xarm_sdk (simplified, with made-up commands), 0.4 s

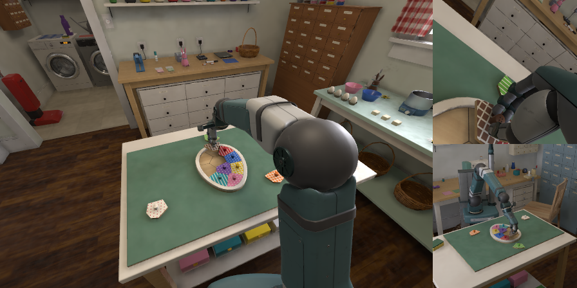R 607 190 76, -8 1 -100, 96 26 -7, 10, tips 15 33 124, 24 58 125, 6 58 125. Base. Camera 24 173 574, 75 0 -66, 0 -100 0
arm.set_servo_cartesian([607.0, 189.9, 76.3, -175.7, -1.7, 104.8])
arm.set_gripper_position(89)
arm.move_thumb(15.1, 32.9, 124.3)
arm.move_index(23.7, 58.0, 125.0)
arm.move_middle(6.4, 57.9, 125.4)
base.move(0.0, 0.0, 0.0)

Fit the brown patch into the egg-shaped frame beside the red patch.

arm.set_servo_cartesian([607.4, 190.5, 62.1, -176.2, -1.6, 105.3])
arm.set_gripper_position(0)
arm.move_thumb(15.1, 36.4, 123.5)
arm.move_index(23.4, 57.5, 125.1)
arm.move_middle(6.4, 55.8, 124.7)
base.move(-0.1, 0.0, 0.0)
